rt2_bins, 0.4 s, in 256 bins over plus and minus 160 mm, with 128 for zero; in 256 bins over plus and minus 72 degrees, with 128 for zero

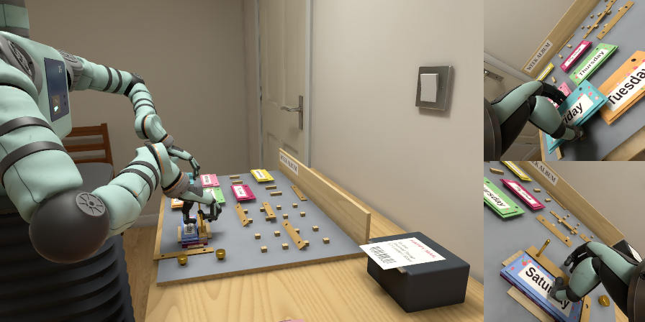R 376 -137 39, 0 15 -99, 100 -8 -2, 15, tips 14 20 90, 14 59 92, 5 36 62. L 377 187 58, 0 0 -100, -99 11 0, 55, tips 13 -5 104, 18 -72 105, 3 -73 105. Base. Camera 271 -861 392, 27 93 -27, 96 -29 -4

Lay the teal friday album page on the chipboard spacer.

0 160 109 162 121 128 125 206 128 128 128 128 128 128 128 128 128 141 53 145 128 128 128 128 128 128 128 128 128 128 128 128 128 128 128 128
